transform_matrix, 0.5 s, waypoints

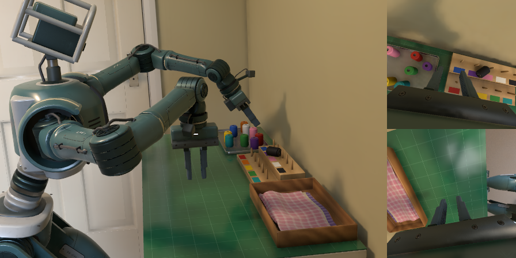R 380 -260 133, 0 0 -100, -100 1 0, 24. L 627 222 129, 54 0 -84, 1 -100 0, 40. Base. Camera 262 -1543 582, 9 96 -25, 99 -11 -6
right matrix: -0.011 -1.000 -0.002 0.380 -1.000 0.011 0.003 -0.260 -0.003 0.002 -1.000 0.133; gripper: 0.024
left matrix: 0.840 0.008 0.542 0.627 0.007 -1.000 0.003 0.222 0.542 0.001 -0.840 0.129; gripper: 0.040
base: 0.000 0.000 0.000

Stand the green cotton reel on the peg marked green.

right matrix: -0.011 -1.000 -0.001 0.380 -1.000 0.011 0.003 -0.260 -0.003 0.002 -1.000 0.133
left matrix: 0.867 0.005 0.498 0.622 0.006 -1.000 0.000 0.331 0.497 0.004 -0.867 0.110
